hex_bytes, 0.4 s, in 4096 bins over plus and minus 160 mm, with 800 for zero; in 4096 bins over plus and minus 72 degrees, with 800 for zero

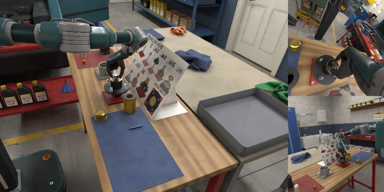R -122 505 903, -1 100 1, -99 -1 12, 16, tips 14 26 124, 15 68 125, 7 45 63, -10 42 56, -22 42 51. Base. Camera 633, 2 57 82, 100 -4 0

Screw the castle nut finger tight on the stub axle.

7F78018027F37FA2CDBF88047C17FF7FF8468008007FA85A8107D583E80A7DF849800800800
